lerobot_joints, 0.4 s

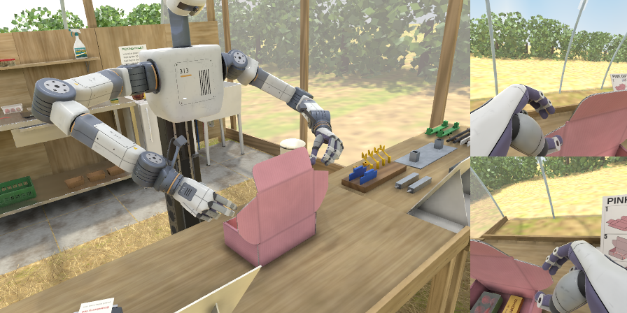R joints 93 58 -124 94 -7 6 154, 603 -210 228, 2 74 -67, 100 -2 0, 36, tips 15 21 124, 24 72 125, 7 72 125, -10 40 66, -21 39 60. L joints 34 51 -47 101 62 -18 42, 614 147 256, 23 -74 -63, -94 0 -34, 36, tips 15 -21 125, 24 -72 125, 6 -72 125, -10 -41 66, -21 -39 59. Torso joints 819. Base. Camera 1262 -623 669, -77 53 -36, 59 81 -7
{"right_j1.pos": 92.7, "right_j2.pos": 58.4, "right_j3.pos": -124.1, "right_j4.pos": 94.5, "right_j5.pos": -7.2, "right_j6.pos": 6.2, "right_j7.pos": 153.5, "right_grip.pos": 37, "right_thumb_x.pos": 15.0, "right_thumb_y.pos": 21.2, "right_thumb_z.pos": 124.2, "right_index_x.pos": 23.6, "right_index_y.pos": 72.3, "right_index_z.pos": 125.3, "right_middle_x.pos": 6.8, "right_middle_y.pos": 71.7, "right_middle_z.pos": 125.0, "right_ring_x.pos": -9.5, "right_ring_y.pos": 40.1, "right_ring_z.pos": 66.5, "right_little_x.pos": -21.4, "right_little_y.pos": 39.3, "right_little_z.pos": 59.9, "left_j1.pos": 34.1, "left_j2.pos": 51.0, "left_j3.pos": -47.1, "left_j4.pos": 101.0, "left_j5.pos": 62.3, "left_j6.pos": -17.9, "left_j7.pos": 42.4, "left_grip.pos": 37, "left_thumb_x.pos": 15.3, "left_thumb_y.pos": -21.1, "left_thumb_z.pos": 124.6, "left_index_x.pos": 23.6, "left_index_y.pos": -72.0, "left_index_z.pos": 125.3, "left_middle_x.pos": 6.1, "left_middle_y.pos": -71.8, "left_middle_z.pos": 125.1, "left_ring_x.pos": -9.7, "left_ring_y.pos": -40.6, "left_ring_z.pos": 65.8, "left_little_x.pos": -21.0, "left_little_y.pos": -39.3, "left_little_z.pos": 59.3, "t1.pos": 818.5, "forward.pos": 0.0, "left.pos": 0.0, "turn_left.pos": 0.0}

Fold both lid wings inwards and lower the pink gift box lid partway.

{"right_j1.pos": 91.9, "right_j2.pos": 57.5, "right_j3.pos": -123.2, "right_j4.pos": 92.4, "right_j5.pos": -7.0, "right_j6.pos": 7.6, "right_j7.pos": 153.3, "right_grip.pos": 37, "right_thumb_x.pos": 15.0, "right_thumb_y.pos": 21.4, "right_thumb_z.pos": 123.5, "right_index_x.pos": 23.6, "right_index_y.pos": 72.4, "right_index_z.pos": 125.3, "right_middle_x.pos": 6.7, "right_middle_y.pos": 71.6, "right_middle_z.pos": 125.1, "right_ring_x.pos": -9.5, "right_ring_y.pos": 40.2, "right_ring_z.pos": 66.6, "right_little_x.pos": -21.3, "right_little_y.pos": 39.3, "right_little_z.pos": 60.0, "left_j1.pos": 34.7, "left_j2.pos": 50.9, "left_j3.pos": -47.5, "left_j4.pos": 100.4, "left_j5.pos": 63.2, "left_j6.pos": -19.0, "left_j7.pos": 42.7, "left_grip.pos": 37, "left_thumb_x.pos": 15.4, "left_thumb_y.pos": -21.1, "left_thumb_z.pos": 124.7, "left_index_x.pos": 23.6, "left_index_y.pos": -72.0, "left_index_z.pos": 125.3, "left_middle_x.pos": 6.1, "left_middle_y.pos": -71.8, "left_middle_z.pos": 125.1, "left_ring_x.pos": -9.7, "left_ring_y.pos": -40.6, "left_ring_z.pos": 65.6, "left_little_x.pos": -21.6, "left_little_y.pos": -39.3, "left_little_z.pos": 58.7, "t1.pos": 818.4, "forward.pos": 0.0, "left.pos": 0.1, "turn_left.pos": 0.0}
